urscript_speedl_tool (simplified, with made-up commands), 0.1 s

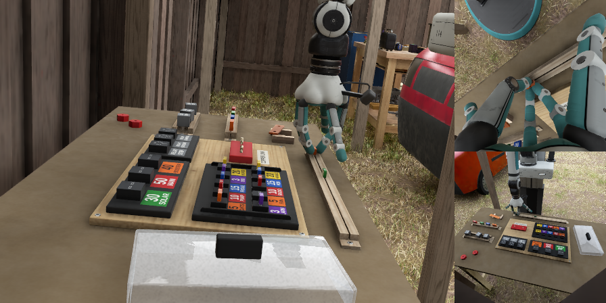R 203 262 1061, 0 100 0, -100 0 3, 6, tips 0 -10 148, 109 -35 133, 6 8 148, -8 10 148, -111 -36 131. Base. Camera 1153, 2 26 96, 100 -8 0

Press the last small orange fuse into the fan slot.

speedl(in_tool([-0.004, 0.000, -0.014, 0.00, 0.00, 0.00]), a=5)
rq_move(255)
set_thumb([0.000, 0.042, -0.024])
set_index([0.000, 0.000, 0.000])
set_middle([-0.022, -0.032, -0.020])
set_ring([0.000, -0.003, -0.027])
set_little([0.009, 0.003, 0.000])
set_base([0.000, 0.000, 0.00])
